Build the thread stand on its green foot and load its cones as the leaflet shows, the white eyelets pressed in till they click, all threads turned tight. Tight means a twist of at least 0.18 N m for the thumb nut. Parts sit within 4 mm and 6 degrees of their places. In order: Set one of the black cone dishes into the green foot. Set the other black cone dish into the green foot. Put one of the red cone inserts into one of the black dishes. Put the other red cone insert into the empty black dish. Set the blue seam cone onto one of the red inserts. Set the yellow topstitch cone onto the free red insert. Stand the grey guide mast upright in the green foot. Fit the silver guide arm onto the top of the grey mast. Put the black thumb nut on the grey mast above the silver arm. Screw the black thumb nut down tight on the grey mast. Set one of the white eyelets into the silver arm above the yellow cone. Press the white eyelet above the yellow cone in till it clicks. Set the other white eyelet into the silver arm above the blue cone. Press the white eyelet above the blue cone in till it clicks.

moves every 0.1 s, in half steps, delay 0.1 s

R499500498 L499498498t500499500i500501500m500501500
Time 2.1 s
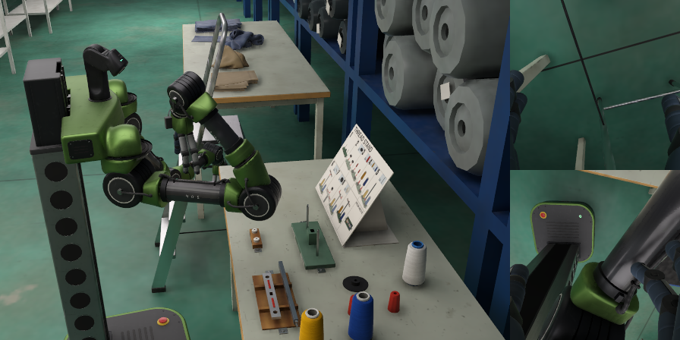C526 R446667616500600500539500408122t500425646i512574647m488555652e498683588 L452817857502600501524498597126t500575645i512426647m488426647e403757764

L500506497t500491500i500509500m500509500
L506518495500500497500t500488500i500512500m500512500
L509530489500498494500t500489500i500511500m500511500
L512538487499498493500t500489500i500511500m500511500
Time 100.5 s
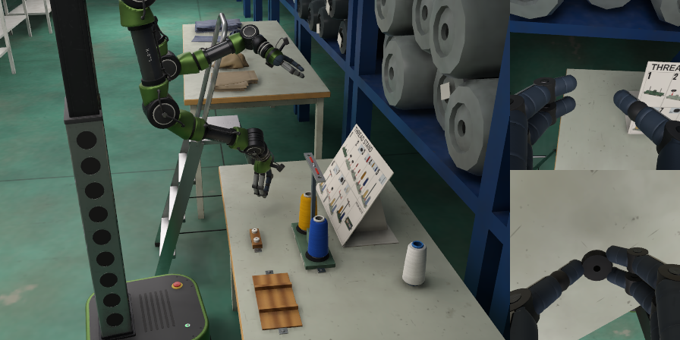C526 R502745713500600500453500412020t500481645i512519646m488518647e422649671 L539657790582557504505499400035t500527646i512474646m488474647e411645782

hold
B496498500
B485494500
B470488500
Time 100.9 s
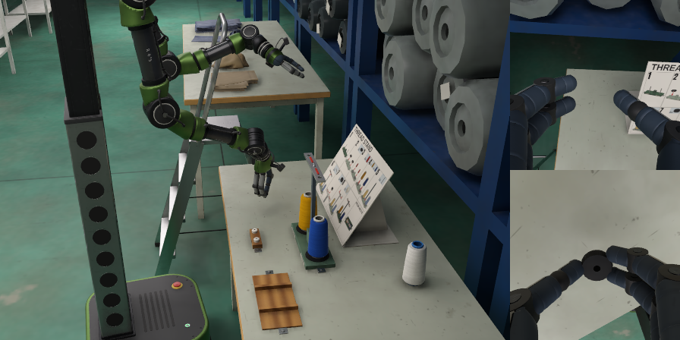C526 R502745713500600500453500412020t500481645i512519646m488518647e422649670 L539658790582557504505499400035t500527646i512474646m488474647e411645781

B459484500
B455482501
B460484501
B472489500
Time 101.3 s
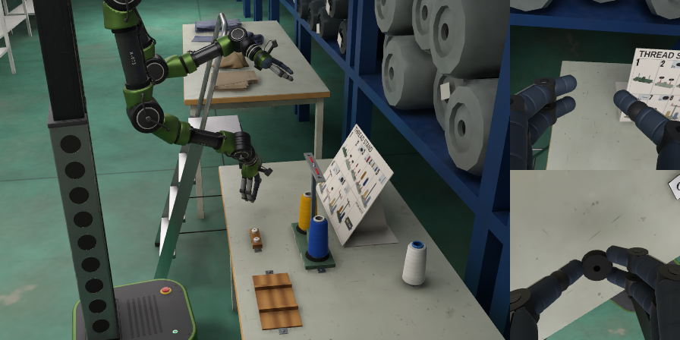C526 R489745703500600500453500412020t500481645i512519646m488518647e408649660 L525657779582557504505499400035t500527646i512474646m488474647e396645771

B488496500
hold
hold
hold
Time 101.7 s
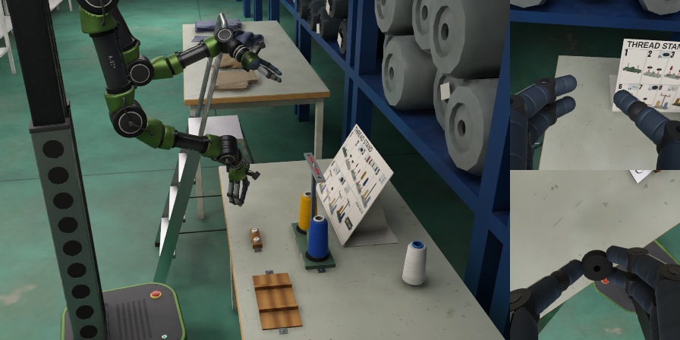C526 R481745697501600500453501412020t500481645i512519646m488518647e403649656 L517656773582557504506500400035t500527646i512474646m488474647e391645767

hold
hold
hold
hold
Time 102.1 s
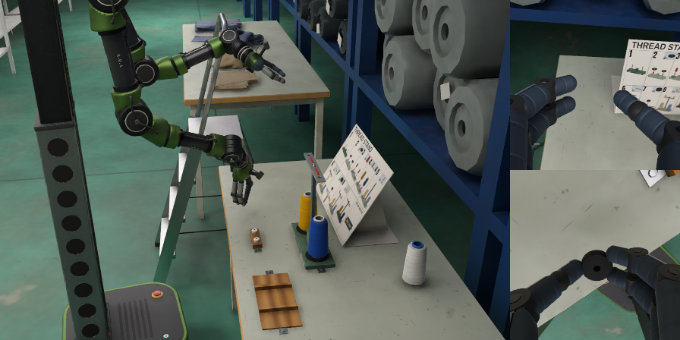C526 R483745699500600500453500412020t500481645i512519646m488518647e402649656 L519657775582557504505499400035t500527646i512474646m488474647e391645767

hold
hold
hold
hold
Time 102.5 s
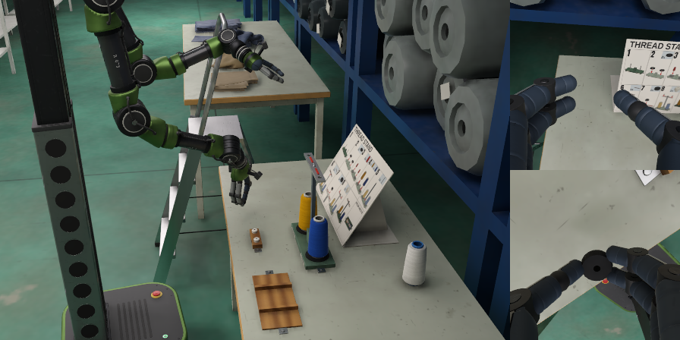C526 R483745698500600500453500412020t500481645i512519646m488518647e403649656 L519658775582557504505499400035t500527646i512474646m488474647e391645767

R508468488
R523438477500496500500 L495496497
R545412466500488500500
R555402460500480500500
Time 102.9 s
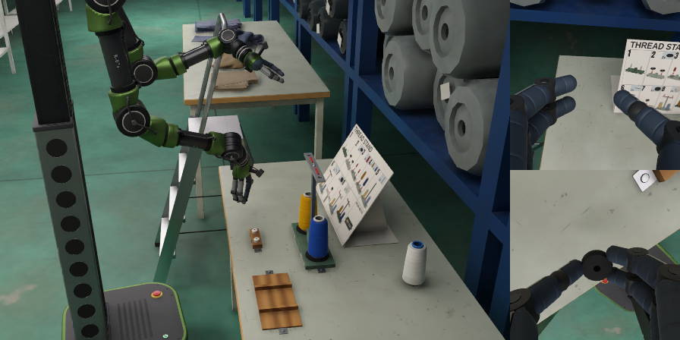C526 R484741697500600500454500411020t500481645i512519646m488518647e402649655 L519657775582557504505499400035t500527646i512474646m488474647e391645767

R564398455500474500500
R564398449500472500500
R566398448498472501500
R566400445498472501500
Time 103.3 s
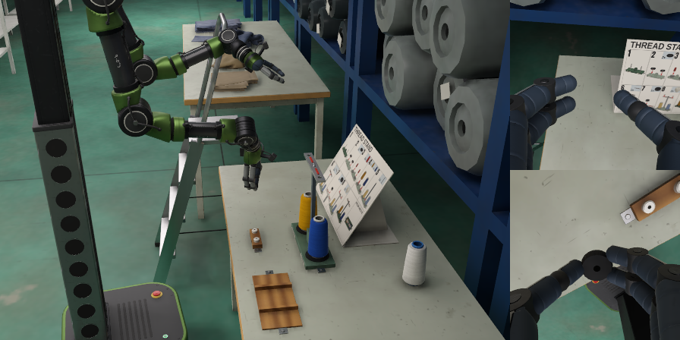C526 R495724689500600500467500406020t500481645i512519646m488518647e406649655 L519658775582557504505499400035t500527646i512474646m488474647e391645767

R569400445498472501500
R568404444500472500500
R569406442500472500500
R571408441500472500500
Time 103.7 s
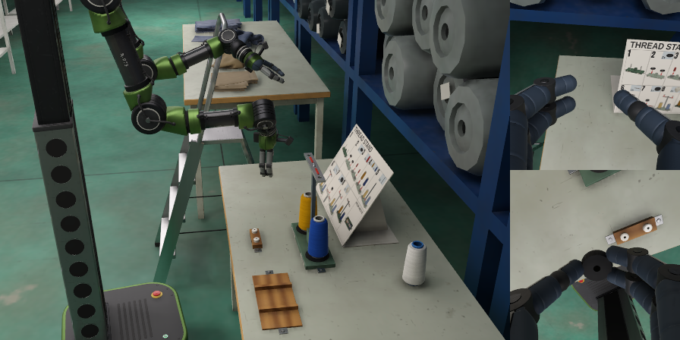C526 R507706679500600500483500401020t500481645i512519646m488518647e418646654 L519657775582557504505499400035t500527646i512474646m488474647e391645767

R574410438498470501500
R575412437498470501500
R575414434498472501500
R577420433500472500500
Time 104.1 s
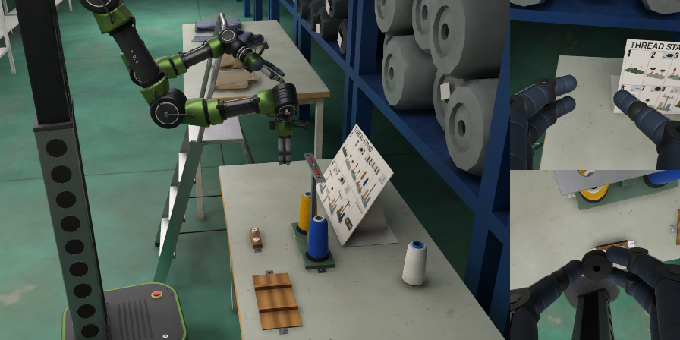C526 R520690668500600500501500400020t500481645i512519646m488518647e434640652 L519657775582557504505499400035t500527646i512474646m488474647e391645767

R580432427499472498500
R580448427499472498500
R566486439497474500500
R546520455498478501500
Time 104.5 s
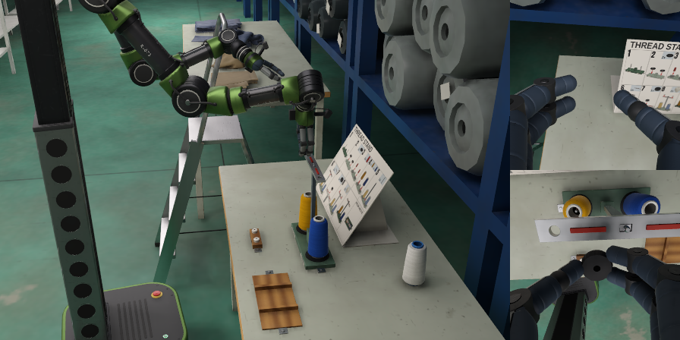C526 R535678656500600500519500402020t500481645i512519646m488518647e452629647 L519657775582557504505499400035t500527646i512474646m488474647e391645767

R521528476500486500500
hold
hold
hold
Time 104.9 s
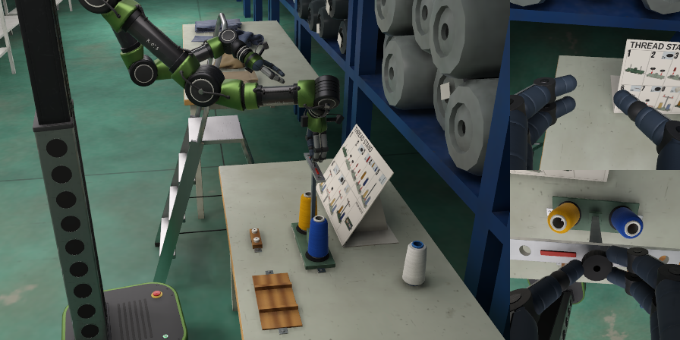C526 R541681649500600500528500404020t500481645i512519646m488518647e460622644 L519658775582557504505500400035t500527646i512474646m488474647e391645767

hold
hold
hold
R497500503496498498500
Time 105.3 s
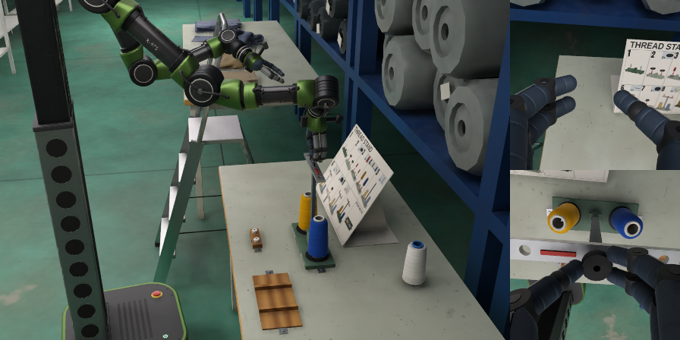C526 R541681649500600500528500404020t500481645i512519646m488518647e460622644 L519657775582557504505499400035t500527646i512474646m488474647e391645767

R495502504493498495500
R494508505
R495510504
R496514501
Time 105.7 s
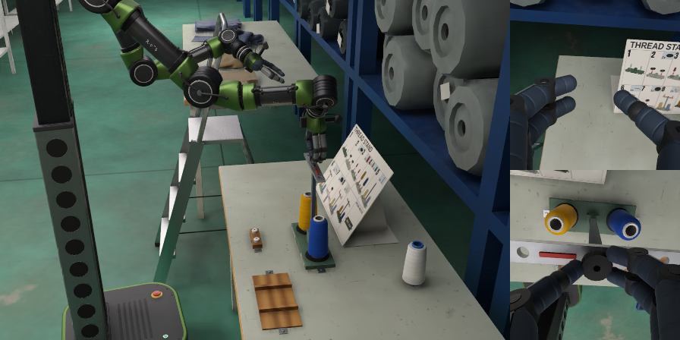C526 R541683650502600497529496404020t500481645i512519646m488518647e458623645 L519657775582557504505499400035t500527646i512474646m488474647e391645767

R497514500
hold
hold
hold
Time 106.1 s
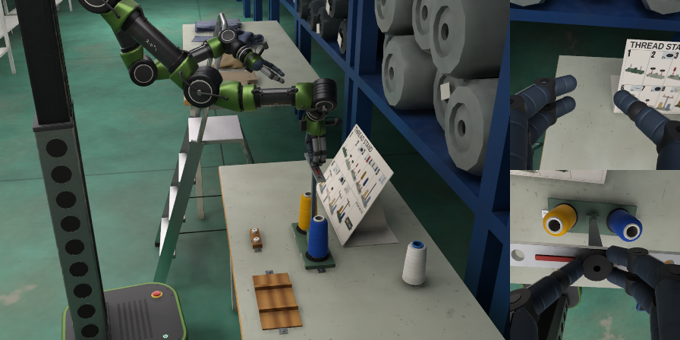C526 R541685650502600497529496404020t500481644i512519646m488518646e459623645 L519657775582557504505499400035t500527646i512474646m488474647e391645767

R497500503500538500500
R498500501500578500500t500510497i500489496
R498500501500604500500
R498500501500612500500
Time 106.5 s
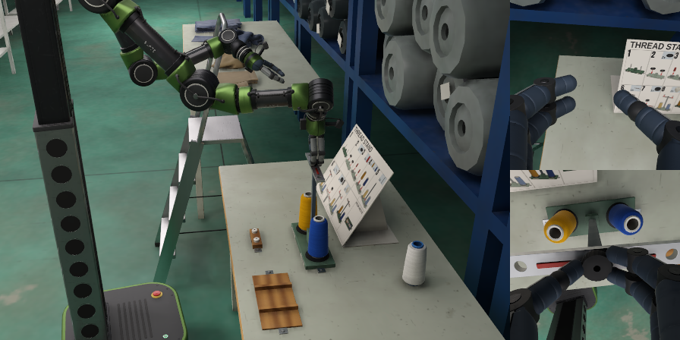C526 R541685650501600496502496400020t500481645i512519646m488518646e456626645 L519657775582557504505499400035t500527646i512474646m488474647e391645767

R498500501502614499500
R498500501500614497500
R498500501500614497500
R498500501499614498500
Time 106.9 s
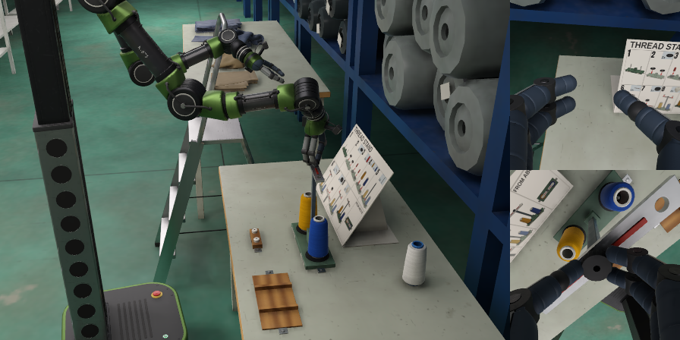C526 R541685650498600496438496421020t500481645i512519646m488517646e446633647 L519657775582557504505499400035t500527646i512474646m488474647e391645767

R498500501500614500500
R500500500499606498500
R501500502500574497500
hold
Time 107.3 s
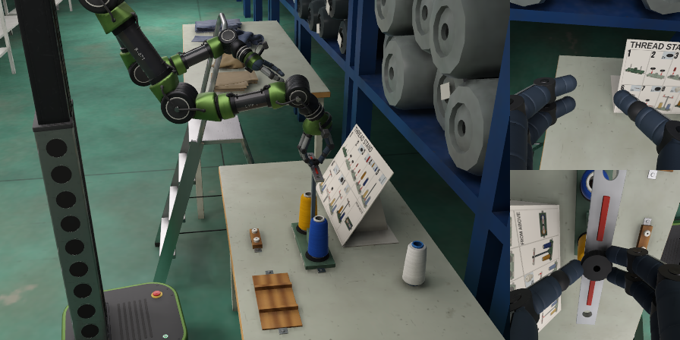C526 R541685650496600498403496476020t500481645i512519646m488517646e441637650 L519657775582557504505499400035t500527646i512474646m488474647e391645767

R498500501499512498500
hold
hold
R496496498503484497500t500508498i500492498m500492497
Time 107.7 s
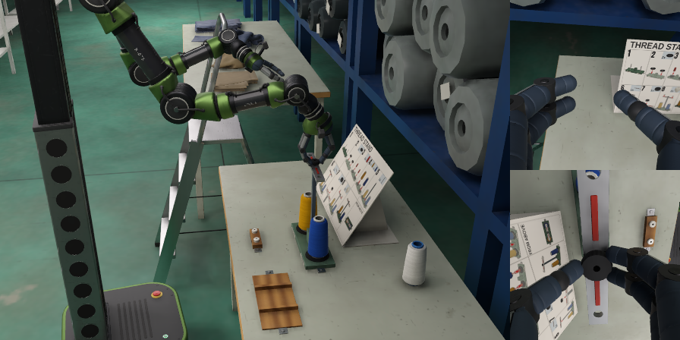C526 R542685650497600498401497486020t500481645i512519646m488517646e440637651 L519657775582557504505499400035t500527646i512474646m488474647e391645767

R495494497503466495500t500503499i500497499m500497499
R495492497503436495500t500499500i500501500m500501500
R494492500502412496500t500498500i500502500m500502500
R496492501502396499500t500497500i500503500m500503500
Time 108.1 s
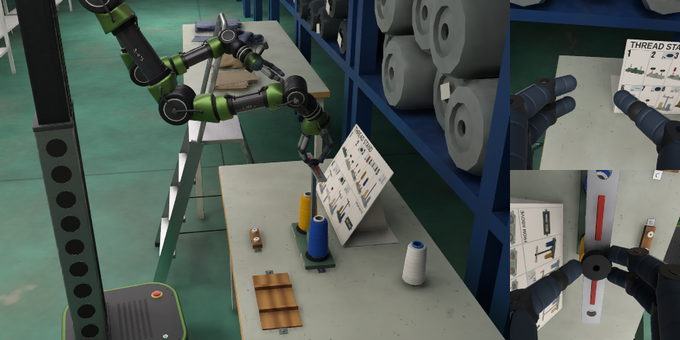C526 R541684650499600499408499462023t500479645i512520646m488518647e439638650 L519657775582557504505499400035t500527646i512474646m488474647e391645767

R497494503502390499500m500503500
R498496501502388499500
R498498501502388499500m500503500
R497500500501388502500t500499500i500501500
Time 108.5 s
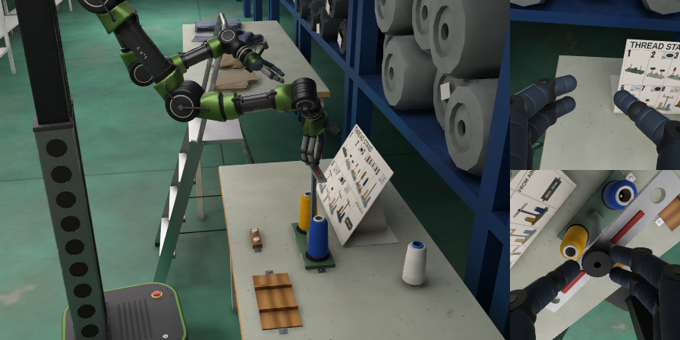C526 R541684650500600499451499413028t500477645i512522646m488521647e445634646 L519657775582557504505499400035t500527646i512474646m488474647e391645767

R496500501501388502500
R496500501500388500500
R496500501500396500500
R495498504500426500500
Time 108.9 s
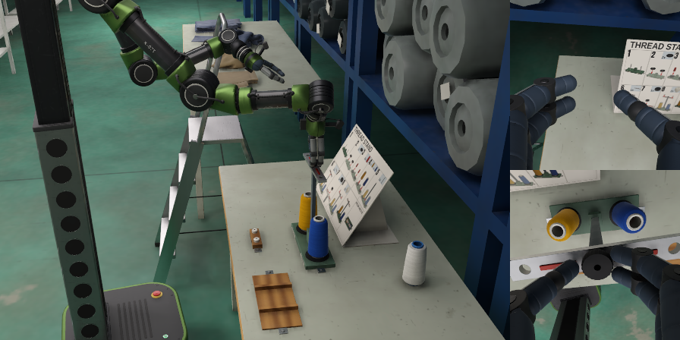C526 R541685650500600499518499402030t500476645i512523646m488523647e456625644 L519657775582557504505500400035t500527646i512474646m488474647e391645767

hold
R496498501
hold
hold
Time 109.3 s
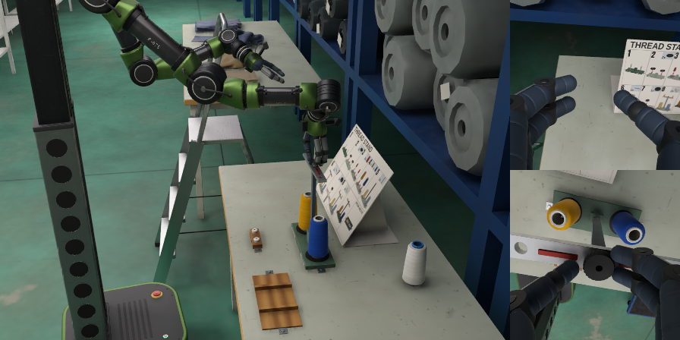C526 R540685650500600500541500409030t500476645i512523646m488523647e461620644 L519657775582557504505499400035t500527646i512474646m488474647e391645767

hold
hold
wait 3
R494496500500488500500t500504500i500495500m500495500
R494496500500480500500
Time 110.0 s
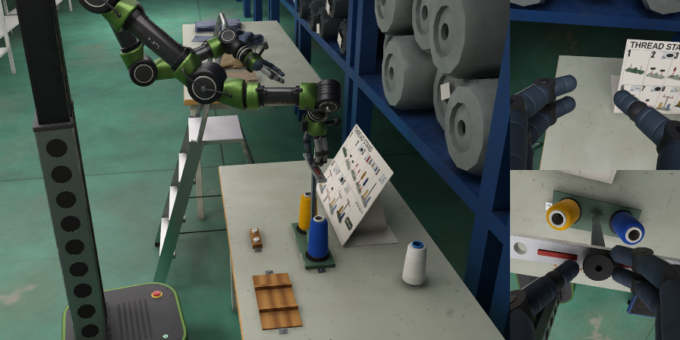C526 R540685650500600500541500409030t500476645i512523646m488523647e461620644 L519657775582557504505499400035t500527646i512474646m488474647e391645767

Rt500500501i500499500m500499500
R497498500500502500500t500506498i500495498m500495498
R498498501500544500500t500513495i500491497m500491497
R498498501500586500500t500509497i500493498m500493498
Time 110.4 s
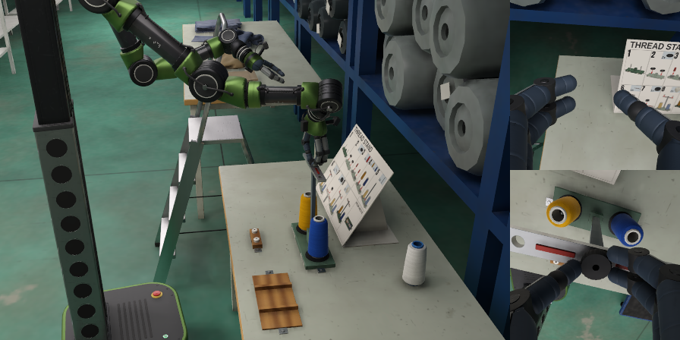C526 R540685650500600500545500411022t500480645i512519646m488519646e463619644 L519657775582557504505499400035t500527646i512474646m488474647e391645767

R497498500500614500500t500509497i500492498m500493498
R497496500502624499500t500510497i500491498m500491498
R498496501502626499500t500512496i500489497m500490497
R497498503502626499500
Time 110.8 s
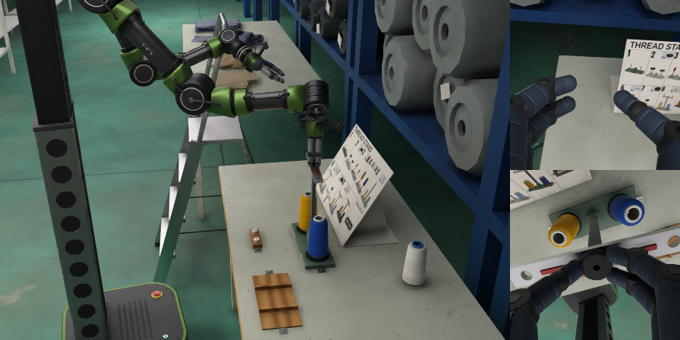C526 R541685649500600499480499402020t500481644i512518646m488518646e453628644 L519657775582557504505500400035t500527646i512474646m488474647e391645767

R497498503502624499500t500513495i500489496
R498498501499624498500t500514495m500489496
R498498501499624498500t500513496m500490497
R498496501499618498500
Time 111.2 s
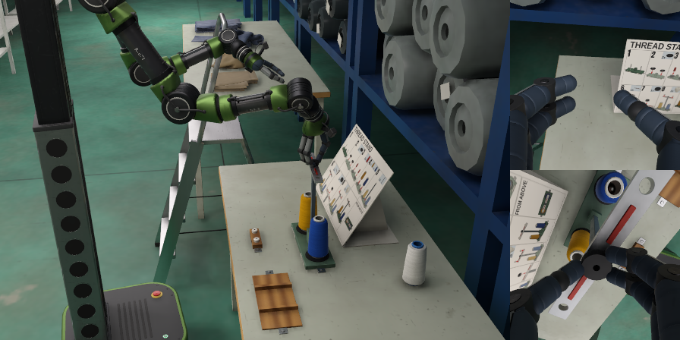C526 R541685649499600500418499443019t500481644i512518646m488517646e442636647 L519657775582557504505499400035t500527646i512474646m488474647e391645767

R498496501500582497500t500511496i500490497m500491497
R498496501500542497500t500510496i500491497m500492497
Rt500509497i500492498m500493498
hold
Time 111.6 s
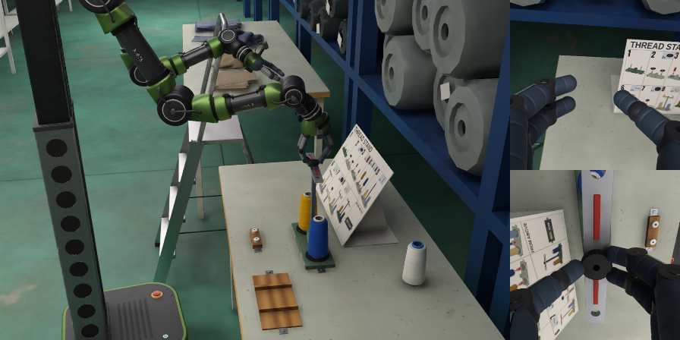C526 R541685649500600500401500486019t500481645i512518646m488517646e437639650 L519657775582557504505499400035t500527646i512474646m488474647e391645767

Rt500508497i500493498m500494498
hold
Rt500507498
hold
R496496501
Ri500494498m500495498
hold
Rt500507498
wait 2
R496496501500486500500t500504499i500497499m500497499
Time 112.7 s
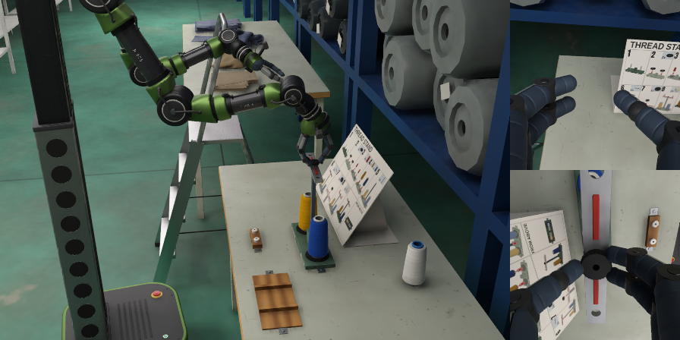C526 R541685649500600500401500486020t500480645i512518646m488517646e437639651 L519657775582557504505499400035t500527646i512474646m488474647e391645767

R496494501500466500500t500501500i500500501m500500501
R496492501500436500500t500499500i500502500m500502500
R498492501500412500500t500497500i500503500m500503500
R498494501500396500500t500497499i500503499m500503499
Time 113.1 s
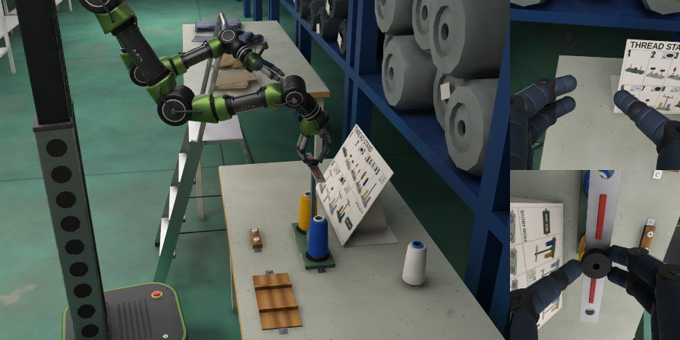C526 R540684650499600500408499462023t500479645i512520647m488519647e438638650 L519657775582557504505499400035t500527646i512474646m488474647e391645767

R498496501500390500500t500498500
R497498500502388499500m500502500
R497498503502388499500t500499500i500501500
R496498501503388500500t500499500m500502500
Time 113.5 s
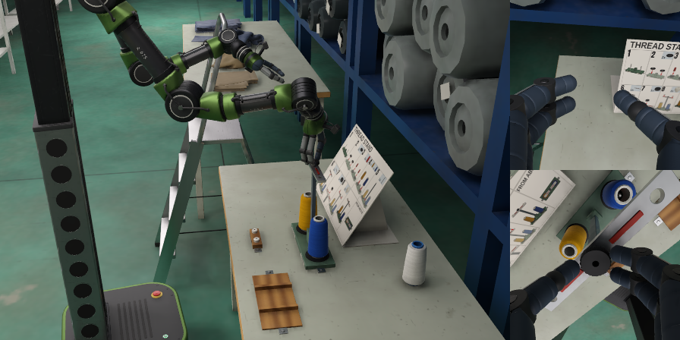C526 R540684650500600499451499413029t500476645i512523646m488522646e445634646 L519657775582557504505499400035t500527646i512474646m488474647e391645767

R496500501500388500500m500501500
R496500501500388500500
R496500501500394500500
R497498503501426502500
